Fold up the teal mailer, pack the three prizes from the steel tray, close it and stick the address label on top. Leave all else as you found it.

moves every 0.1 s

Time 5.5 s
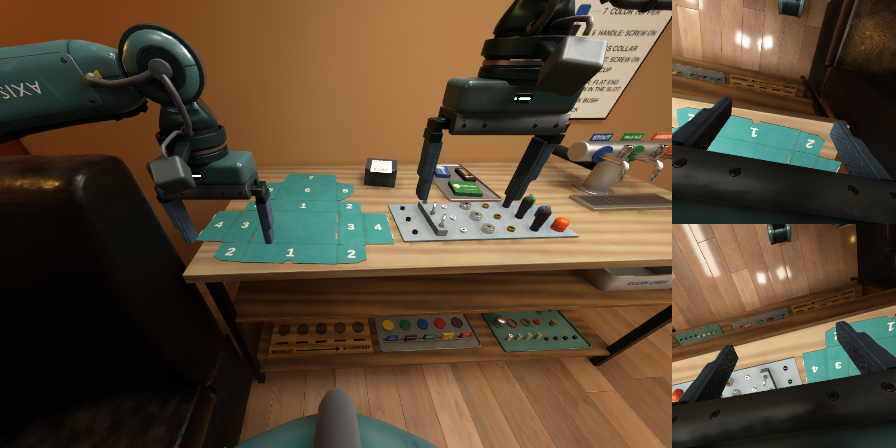C536 R545542319500600500400500500110e607499277 L462562320500600500400500501110e394517288

hold
R500498500 L500498500
R500492500e500492500 L500492500e500492500
R500484500e500483500 L500484500e500483500
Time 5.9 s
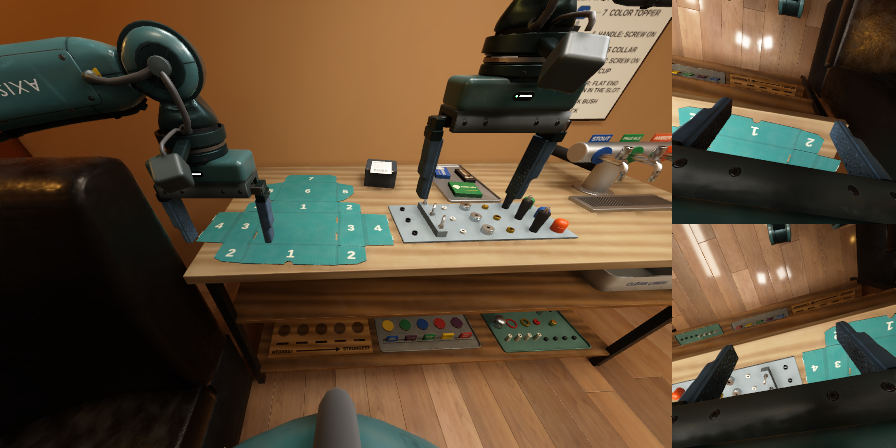C536 R545541319500600500400500500110e607500277 L462562320500600500400500501110e395518288

R500478500e500478500 L500478500e500478500
R500474500e499478500 L500474500e501477500
R500474500e499478500 L500475500e501478500
R500479500e500479500 L500479500e500479500
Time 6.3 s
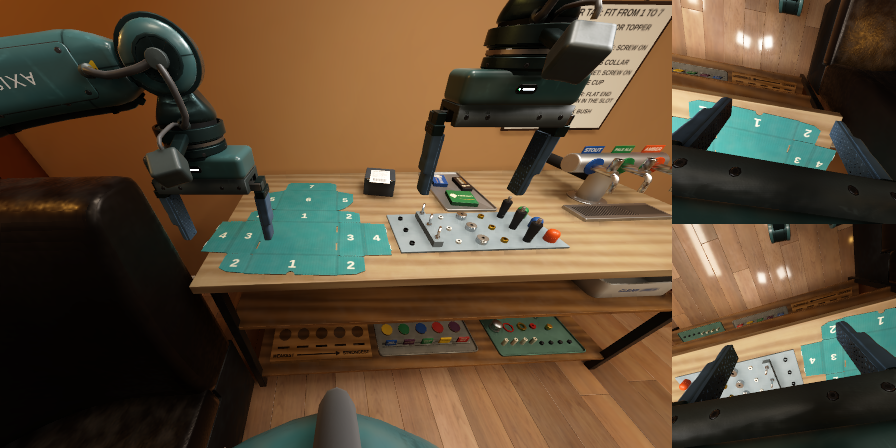C536 R545540319500600500400500500110e606500277 L462561320500600500400500501110e395518288

R500480500e500479500 L500480500e500480500
R500480500e500480500 L500480500e500480500
R500479500e500480500 L500480500e500480500
R500481500e500480500 L500481500e500480500
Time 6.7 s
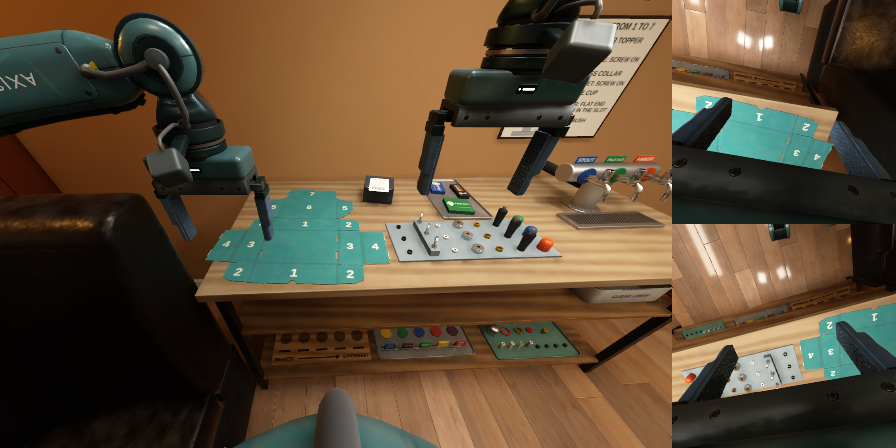C536 R545540319500600500400500500110e606500277 L462561320500600500400500501110e395518288

R500483500e501480500 L500483500e499481500
R500489500e502484501 L500488500e499484500
hold
hold
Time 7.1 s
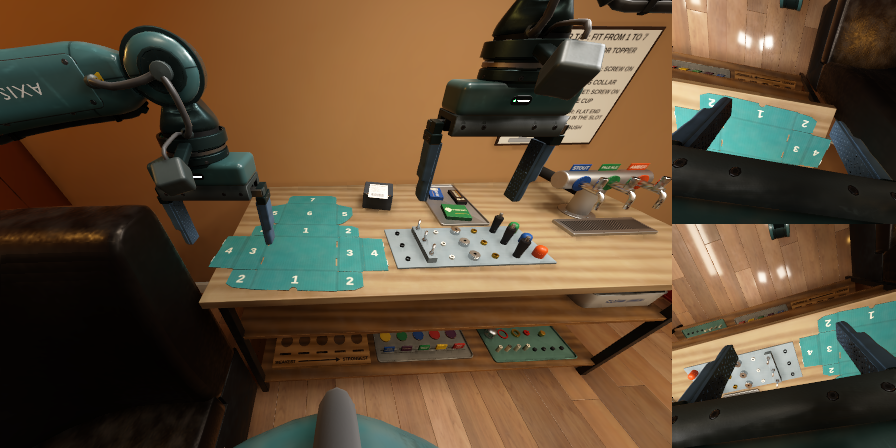C536 R545542319500600500400500500110e607499277 L462563320500600500400500501110e394517288

hold
L500499500
hold
hold
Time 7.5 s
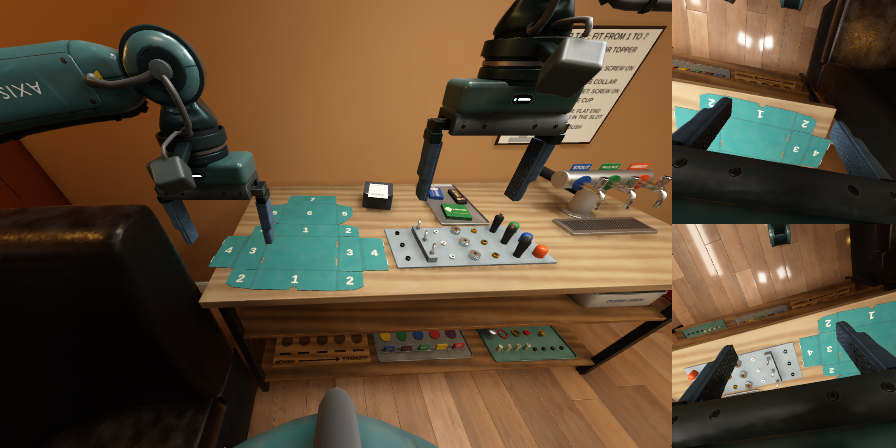C536 R545542319500600500400500500110e607499277 L462562320500600500400500501110e394517288

B502497502
B506491504
B510486507
B513481509
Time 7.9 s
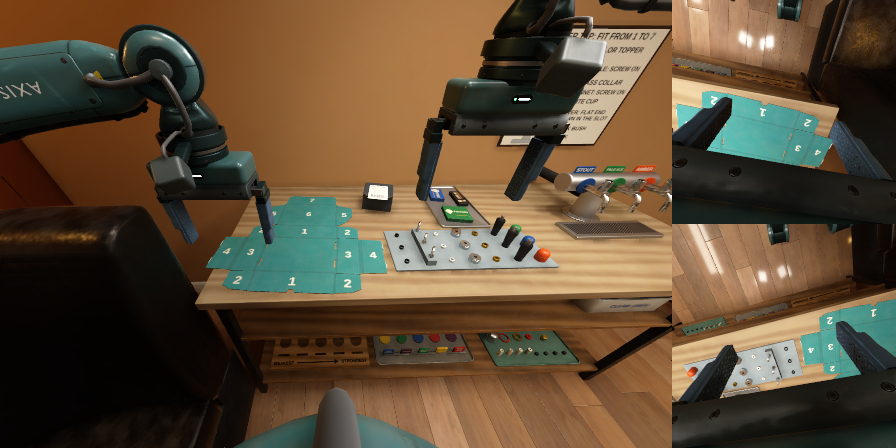C536 R545542319500600500400500500110e606499276 L462562320500600500400500501110e394517288

B516477512
B519473514
B521469515
B522467516
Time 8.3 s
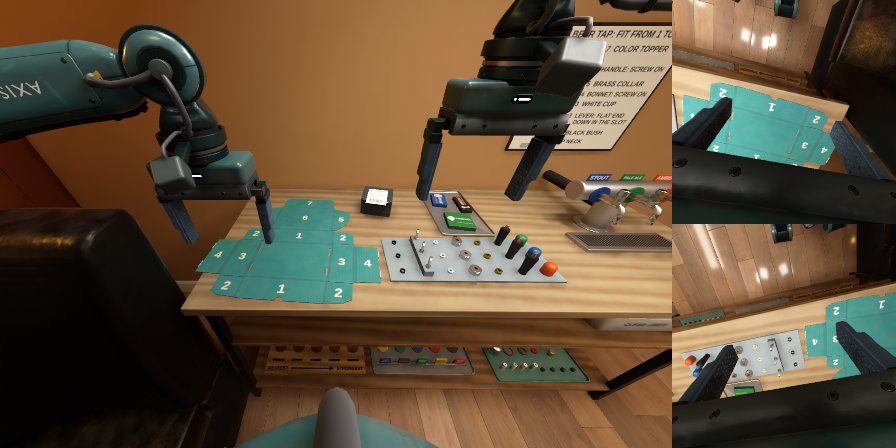C536 R545542319500600500400500500110e605499275 L462562320500600500400500501110e393517287

B524466517
B525465518
B525464518
B524465518
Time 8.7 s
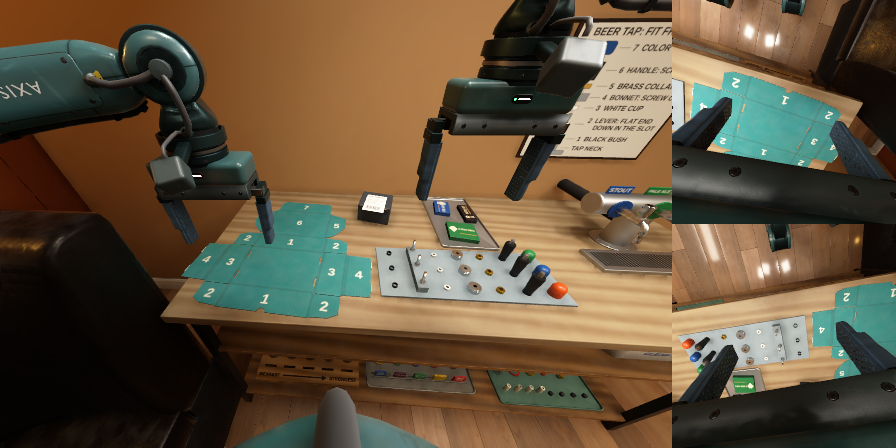C536 R545542319500600500400500500110e605499275 L462562320500600500400500501110e393517287

B523466517
B522469516
B520471514
B517475512
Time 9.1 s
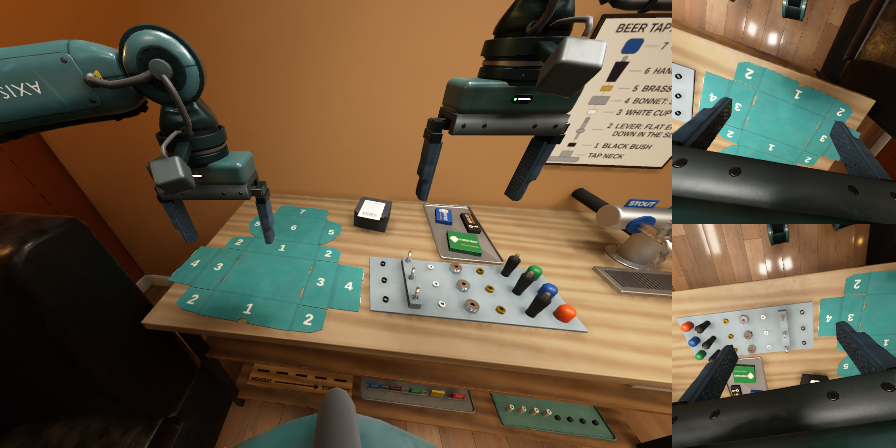C536 R545542319500600500400500500110e605499275 L462562320500600500400500501110e393517287

B514479511
B512483509
B509488506
B505493503
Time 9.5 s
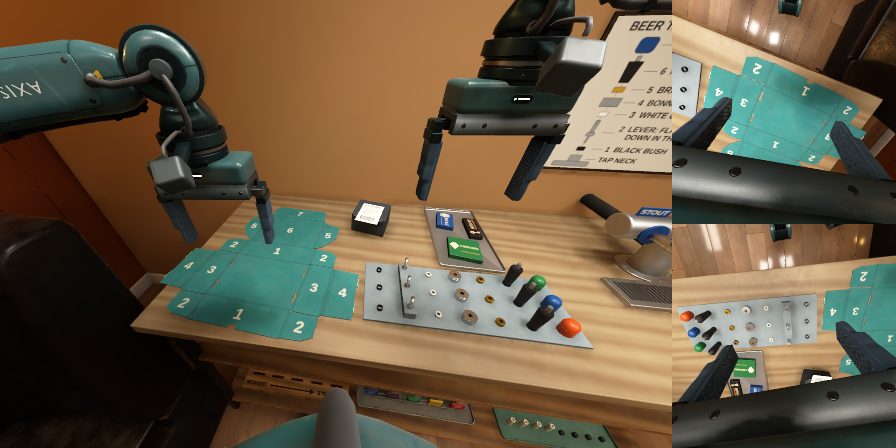C536 R545542319500600500400500500110e606499276 L462562320500600500400500501110e394517287

hold
hold
hold
hold
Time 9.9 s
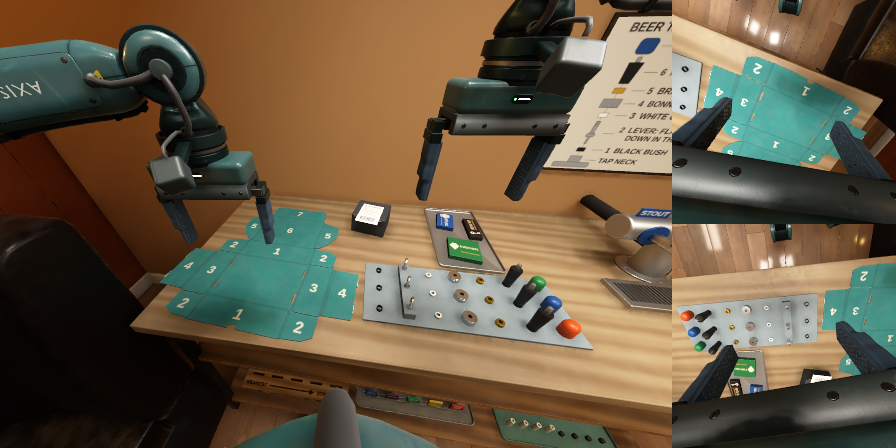C536 R545542319500600500400500500110e607499277 L462562320500600500400500501110e395517288

hold
R488490498499518512460 L524505496490487487460
R476479498497536525460 L549507493479473474460
R466475500493541531460e512504488 L556502497474467471460
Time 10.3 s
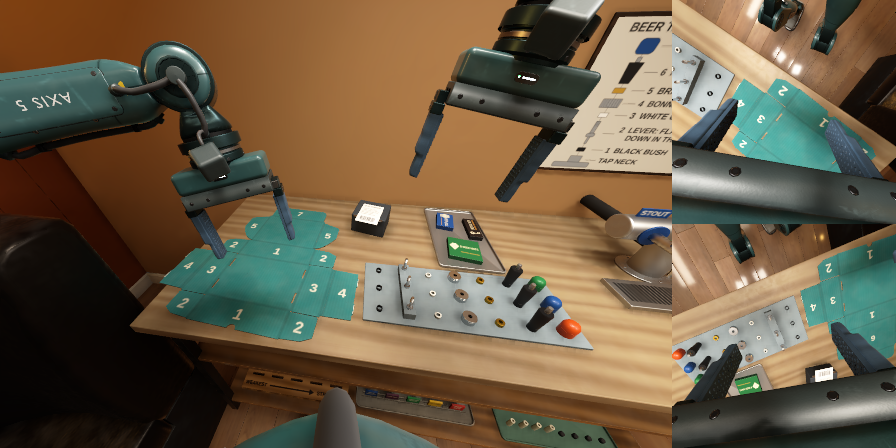C536 R538536319476597501409477534096e609500275 L475564318526595484406521473094e395521291

R460475503488540532460e509503491 L554494503474466473460e502517509
R457473506484538532460e506503497 L549486511473465475461e502515507
R457470509480537532460e504504499 L545481519472463476500e500516507
R461469513476535532460e502504501 L538479527471463478500e500516505
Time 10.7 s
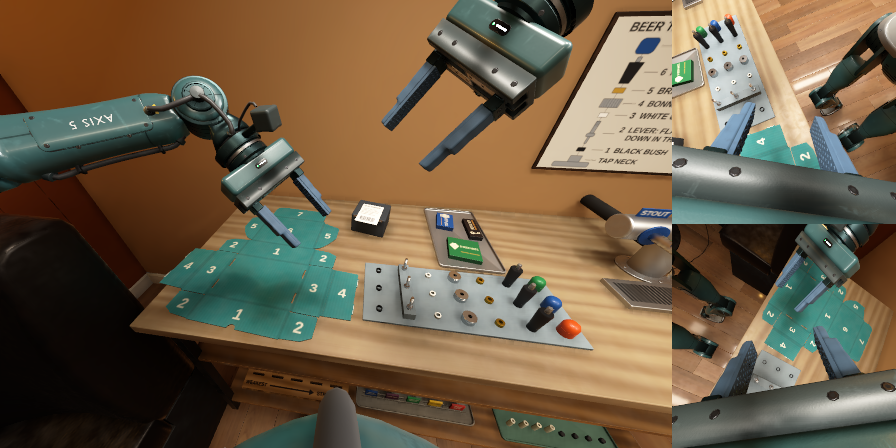C536 R519524322435575504460461583060e612501273 L495558324568569476445526421058e396528294

R465468517474533532460e501503501 L532477534470463479500e500514504
R470468522471532531460 L525477542469463479500e500511503
R475470525469530530460 L518478548469464480500
R479473529467528529463 L509481554468464481500
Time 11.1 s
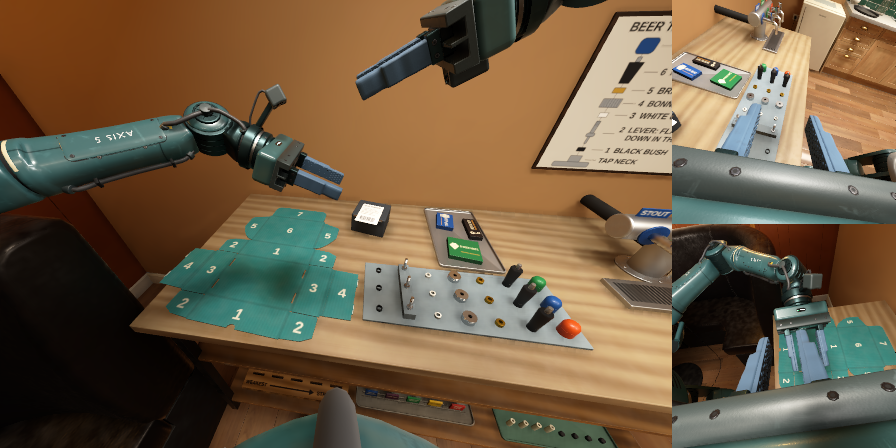C536 R507510331411543515515498599024e612502274 L505549343593537496499492400050e397533296

R484476532465527529500 L502485557468464482500
R489480535463526529500 L494489560467464482500
R493486537463525528500 L487494560467465481500
R496493539462524527500 L479500559467465481500
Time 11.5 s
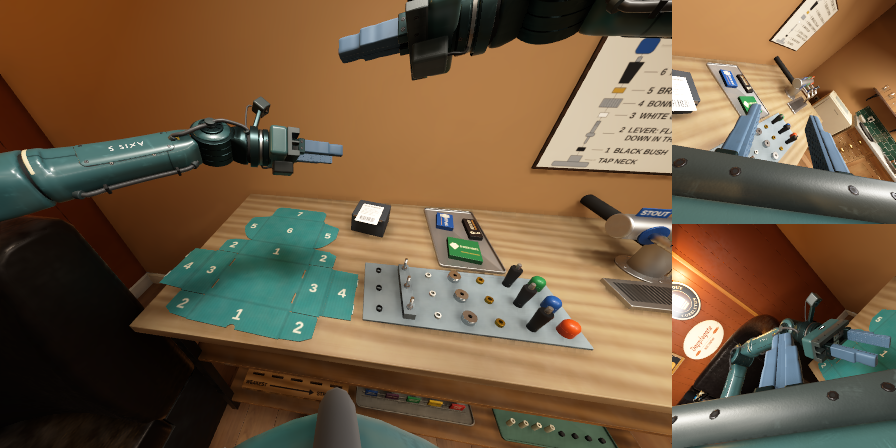C536 R503502347408517534537560570000e609502277 L502545368593519533537441428050e397535297

R499499539461522527500 L473506557467465481500
R502507540461522527500 L467511554467465481500
R504515540460522526500 L463518549467465480500
R506523538460523526500 L458524543467465480500
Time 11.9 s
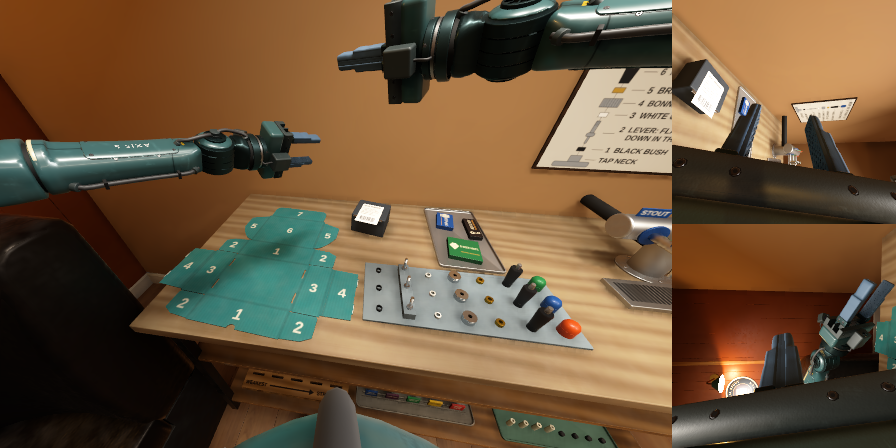C536 R504507365418509557518598509000e605501281 L487552390571520567537408489050e399528297

R507529535460523525500 L455529537468465480500
R508538531460523524500 L454533528468465481500
R508543527461523523500 L455537519469466482500
R506540518468519518500e484497509 L463531510476472485500e521476501
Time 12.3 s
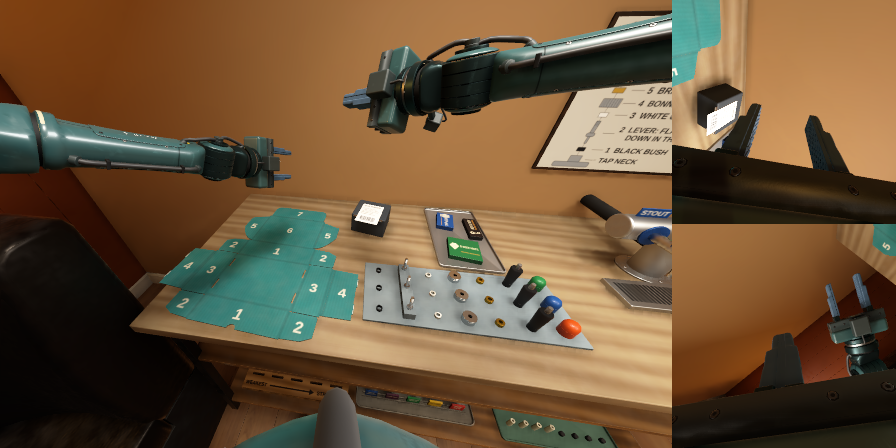C536 R507524378436523574477586454000e597498285 L468566401540540582502410543050e407516297

R504534511476515513500e488498507 L473525503481478489500e518481501
R503530507479513510500e488496505 L478523499484482491500e518484501
R504531505479513510500e487496505 L479522498484482491500e512491501
R504538503477516512500e491504509 L477526493481479490500e504499501
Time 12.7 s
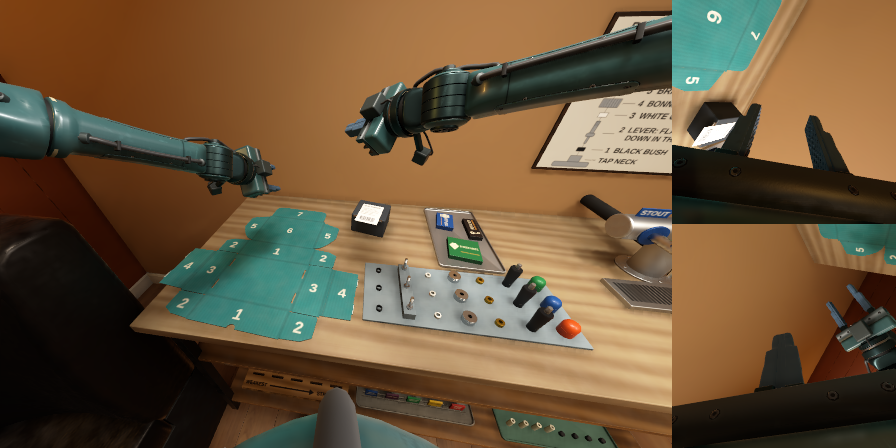C536 R509539381448538576452561437000e591497288 L457577400523556579474425561050e413510298

R504545500474519512500e498517516 L476531487479476488500e494508502
R505552496470522512500e501524520 L476535481476473487500e484520502
R506561488465526513500e494520518 L476539471472469486500e477530502
R505569478462529512500e487514516 L477540460468466486500e477535501
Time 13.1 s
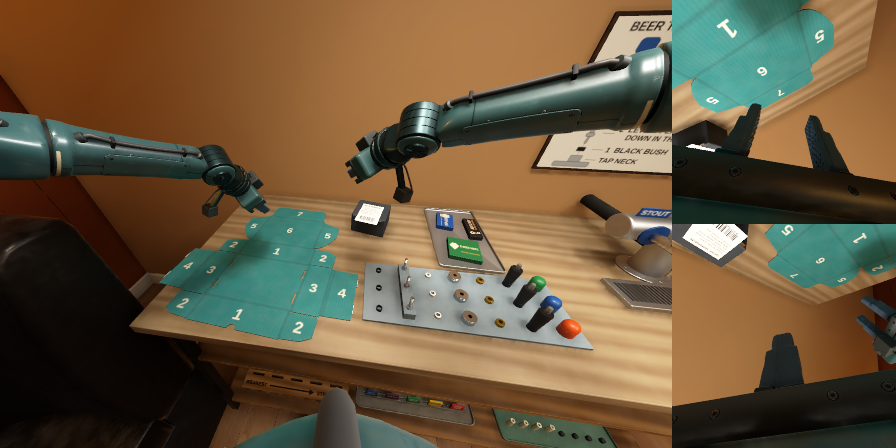C536 R512564376465565567421517442000e590505295 L447592389505581559434459562050e407518298

R504569468461531509500e483512516 L482536450466465488500e482532501
R504566460461533506500e481512516 L489529443465465489500
R504561451462533502500e480511514 L497520437464465491500
R505555444464532498500e480512513 L502512442467470494500
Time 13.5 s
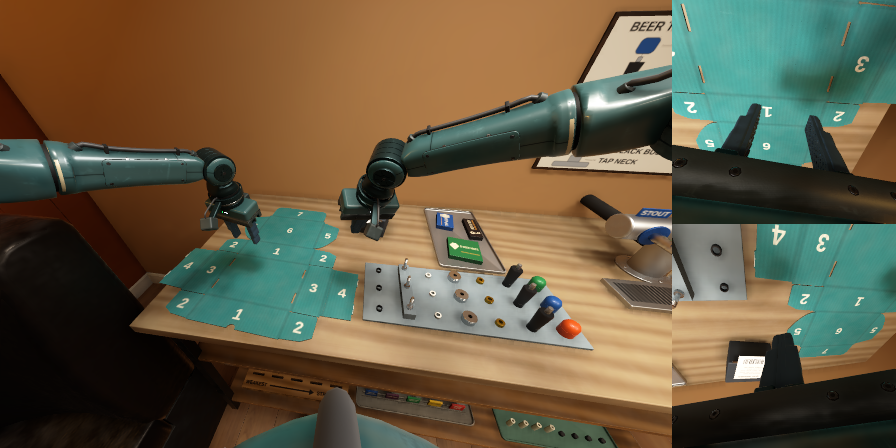C536 R514592357486593533401490487000e582510302 L443603364499599511405496530050e402526298

R505547438464532494500e480513513 L503505466480484497500
R505536443469527492500e483513511
R503518467483515495500e491508506 L500500500499499501500
R501505490e497503502
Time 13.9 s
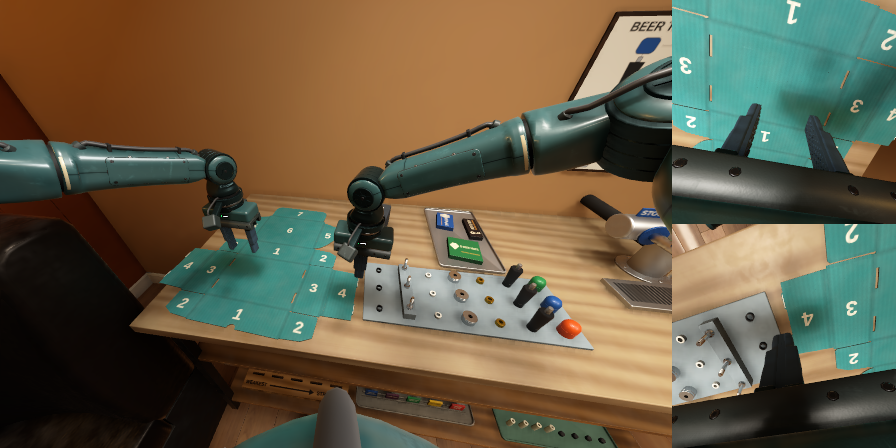C536 R516604338500600500402500521000e576515306 L443604359500600499402500521050e403527299

R500500500499500500500e499500500
R500500501
hold
R500502500 L499506500
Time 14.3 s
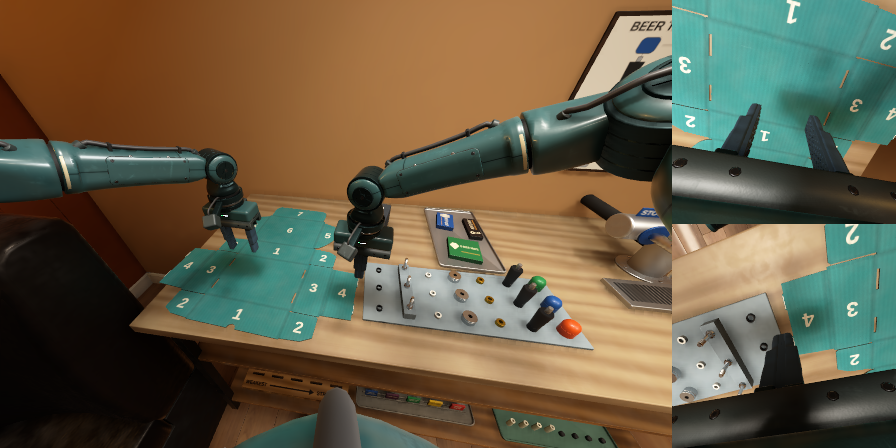C536 R516604338500600500402500521000e575515306 L443604359500600500402500521050e403527299

R500509501 L496525502
R500516501 L494542504
R500518502 L493548505
R500518501 L493546504
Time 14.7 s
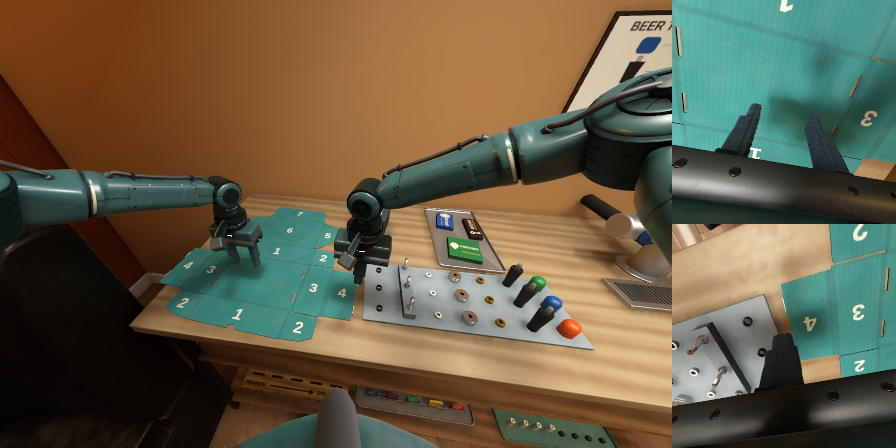C536 R516610338500600500402500521000e575518307 L441621360500600499402500521050e404535301

R501518501e501515506 L494539503501500500500e504519505
R501518501e503518506 L497531502e505513504
R501518501 L499523501
R500518501 L498516498
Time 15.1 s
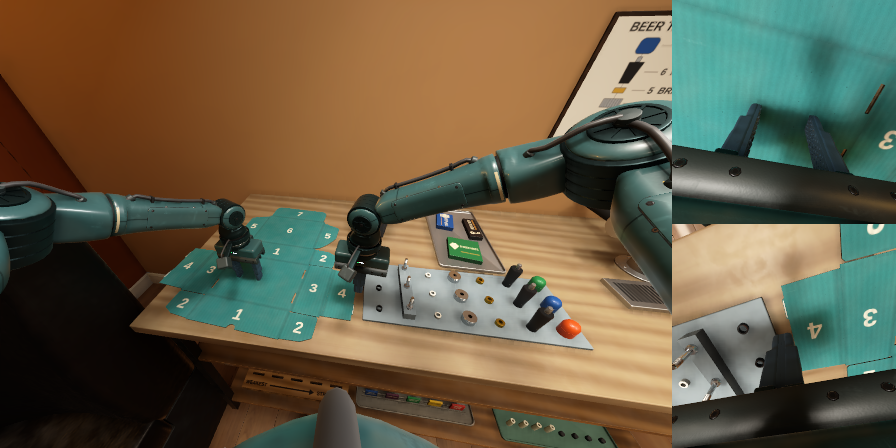C536 R516618339500600500402500521000e575525310 L440633361500600500402500521050e406542304

R500518501 L494508494e492508496
R500519502e501517504 L489509489e485509491
R500518502e503520504 L485509485
R500519501e501517503 L485510484
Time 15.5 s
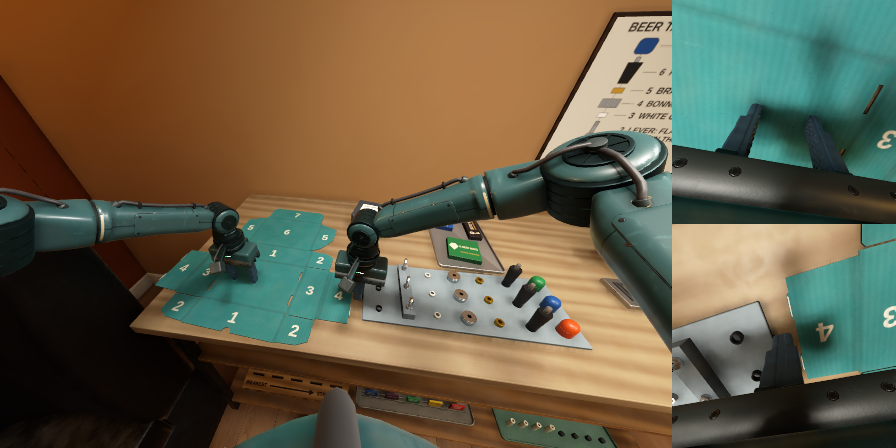C536 R516627339500600500402500521000e574532312 L436633358500600502402499522050e401543301

R499522501 L490512488
R499523500 L494515493
R500519501
R500513501e501511501
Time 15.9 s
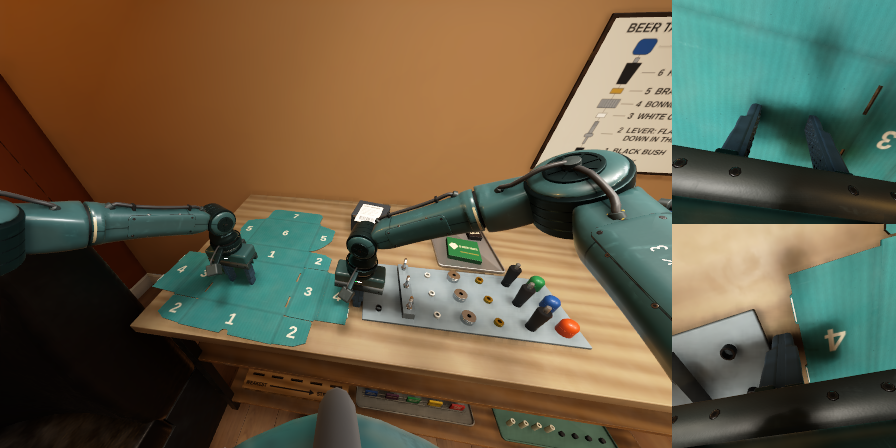C536 R516633340500600500402500521000e573537314 L435633358500600503402500522050e399543301

R500513501e501511501
hold
hold
R497510505 L495514494
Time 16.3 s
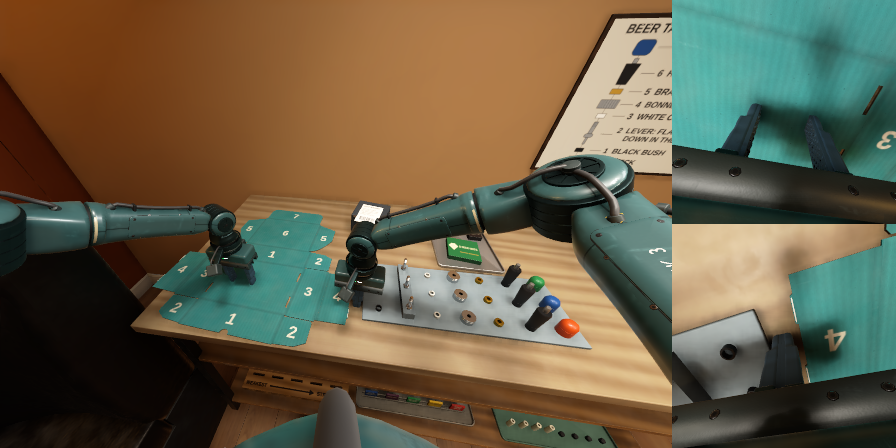C536 R516633340500600500402500521000e574539314 L436633358500600503402499522050e400544301

R495507508
R492505511 L496514494
R490502514 L498514494
hold
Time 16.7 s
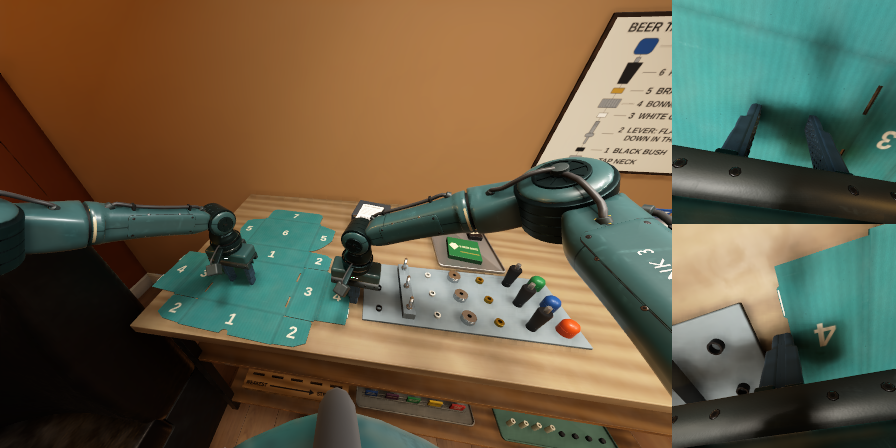C536 R514633342501600499402501521000e571540314 L436633357500600502402499522050e400543300

R497501504
R497499504
R497495504
R496489504
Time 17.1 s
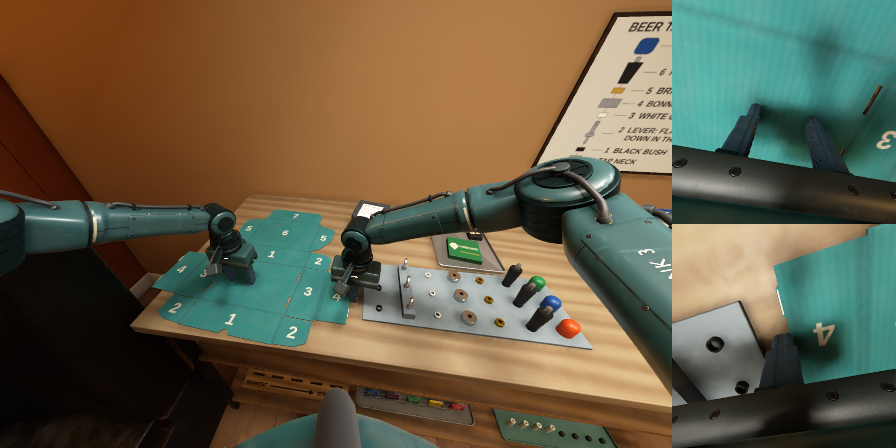C536 R514632342501600499402501521000e571539314 L435633357500600502402499522050e399543300

R494483504
R491480504 L498514494
R488478504
R483479505
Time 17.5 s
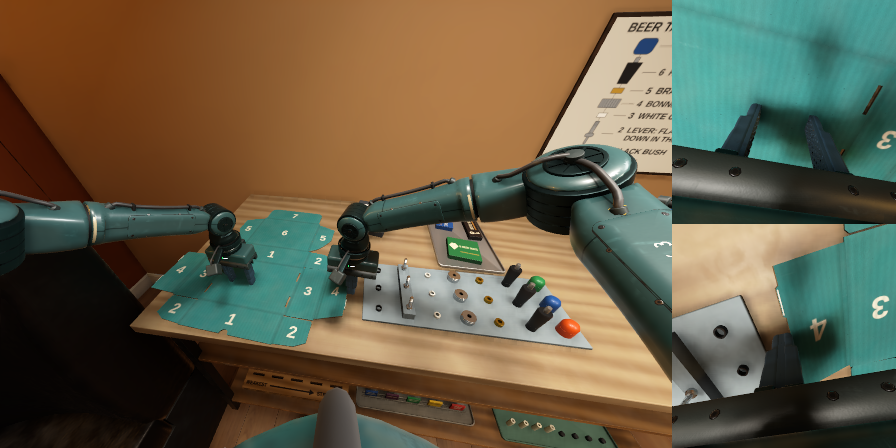C536 R511624343501600500402501521000e571536313 L435633357500600502402499521050e399543300

R480482506
R485489505
Re495496500
hold
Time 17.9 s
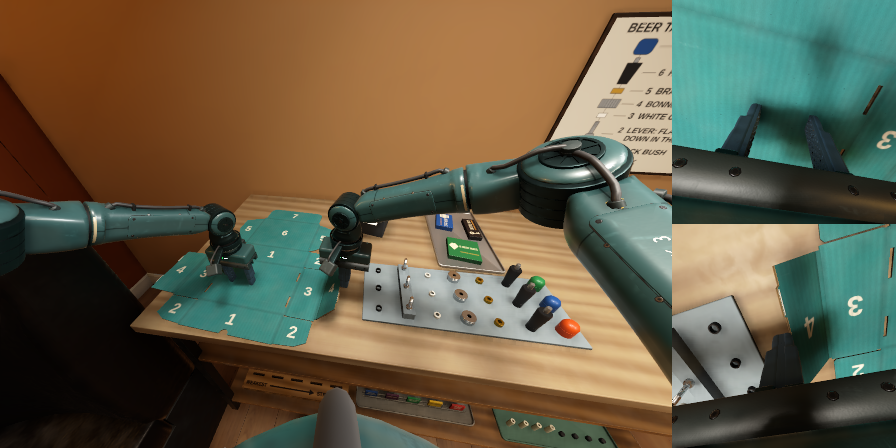C536 R507619344501600500402501521000e568533313 L435633357500600502402499521050e399543300

hold
R511515499 L498514498
R524527496 L497514501
R520532497
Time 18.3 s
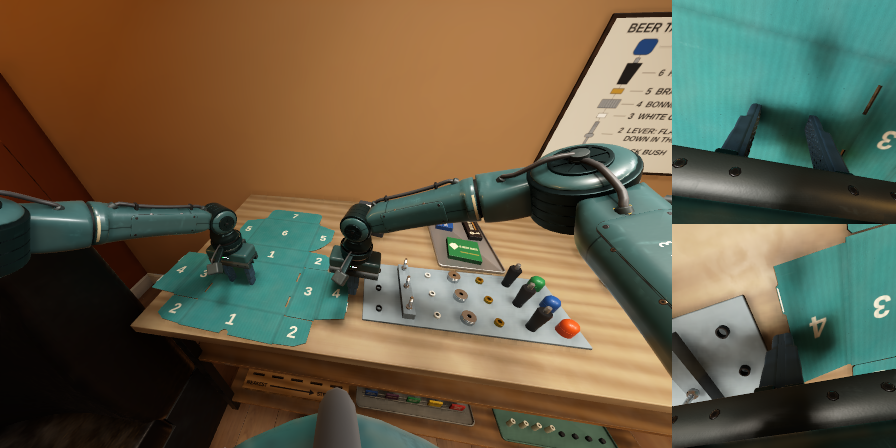C536 R514627343500600500402500521000e572535313 L435633358499600500402499521050e400544301

R509528500
R499518502
R495507503
R493496502e493496501
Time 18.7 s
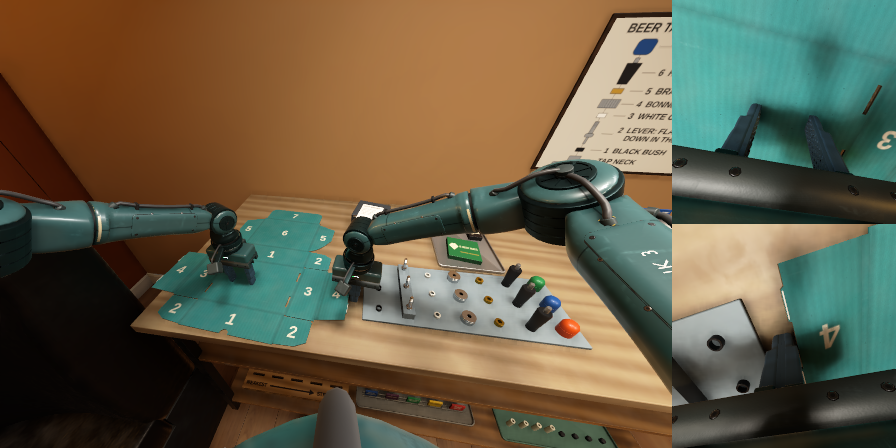C536 R514632343500600500402500521000e573540314 L435633358499600500402499521050e400544301

R493489502e495491500
R491484503e495491500
R487481504e493491500
R482482506e487492501
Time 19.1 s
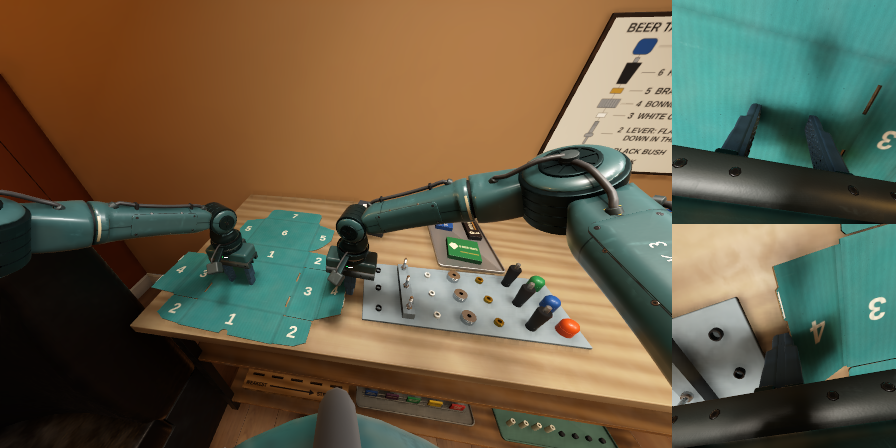C536 R510624344500600500402500521000e570536314 L435633358499600500402499521050e400544301

R477486507
R473490507
R471495507
R470501507
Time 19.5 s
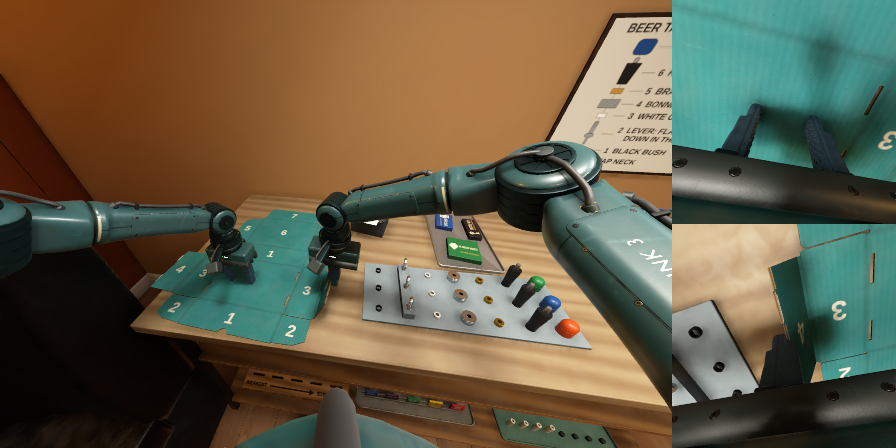C536 R500620346500600500402500521000e563535314 L435633358499600500402499521050e400544301

R471504507
R473509507
R475515507
R481521506
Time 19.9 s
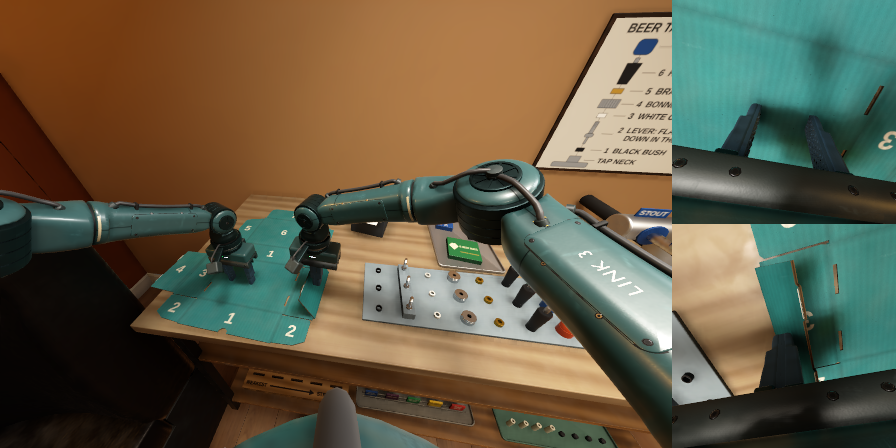C536 R489623348500600500402500521000e552540314 L435633358499600501402499521050e400544301

R487524504e481515499
R493523503
R497518503
R500512502
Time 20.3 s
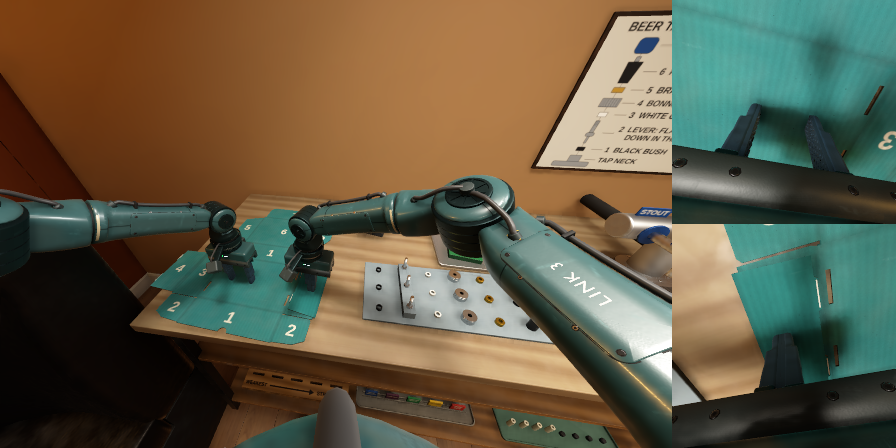C536 R486630349499600500402499521000e546545314 L435633358499600501402499521050e400543301

L499513499
L499509499
R503504501 L500505498
R512503498 L509504495
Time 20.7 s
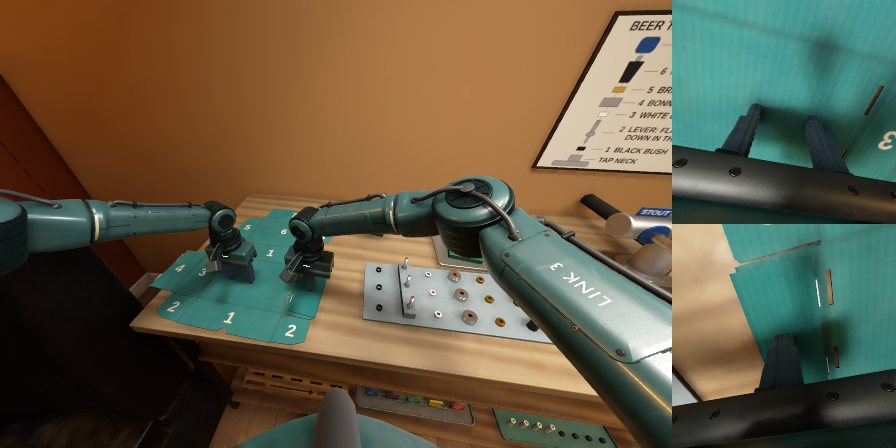C536 R486630348499600500402499520000e546545313 L436632357499600500402499521051e400543300

R522503494 L520504491
R528503491 L527504489e508496505
R528503490 L527504489
R527503490 L526504490
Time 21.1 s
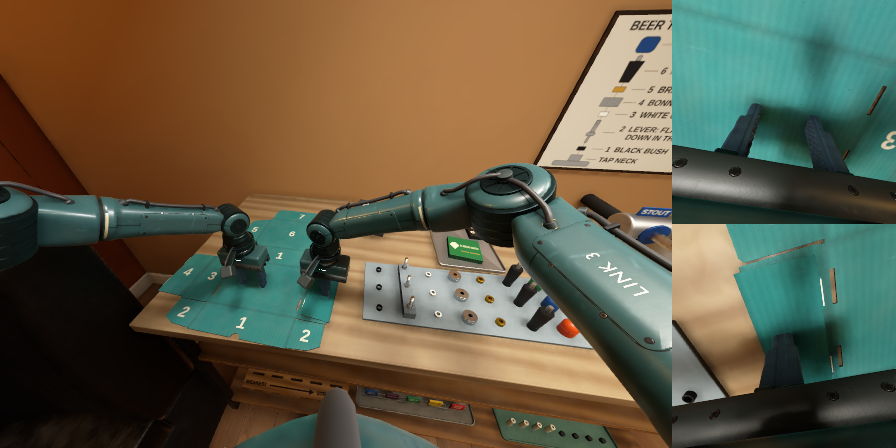C536 R496630345499600501402499521000e557542314 L446632354499600501402499521051e403541302

R527503491 L526504490
R528504490e522491499 L526504489499500499500
R526504491e520491498 L525504490
R517503494 L516504494
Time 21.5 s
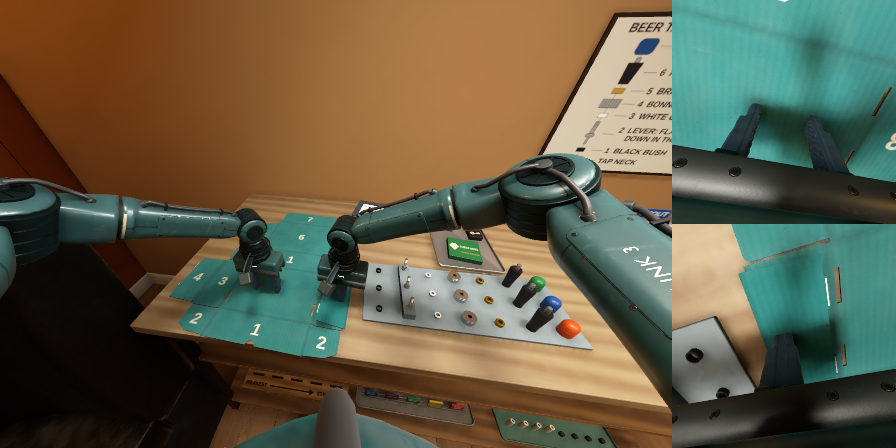C536 R506631341499600501402499521000e566538314 L456633350499600500402499521051e407541305

R510501497 L505502498500500499460
R513486497 L492490502500500499460
R522469496 L482477504500500499460
R528463494 L471474507500500499462
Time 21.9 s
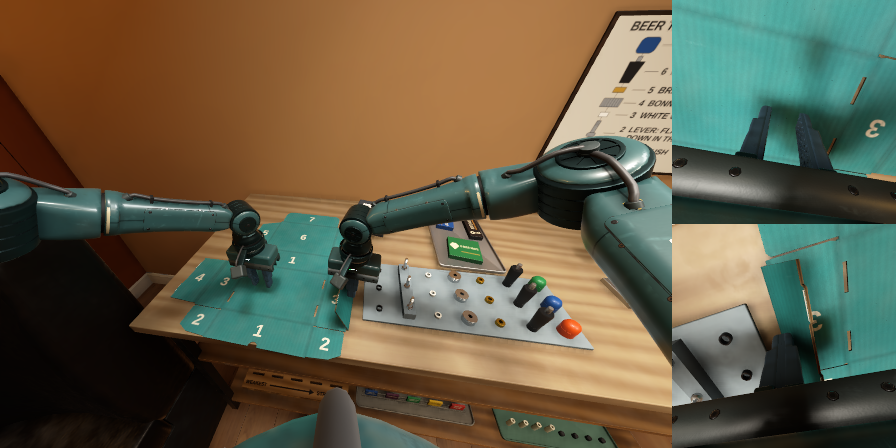C536 R514622339500600501402499521000e573533312 L451627351500600500402500522025e405539303

R527466494e528475488 L463483508
R511466498e513477491 L458489511
R491466502 L455491511
R471479506 L455493511e485499487
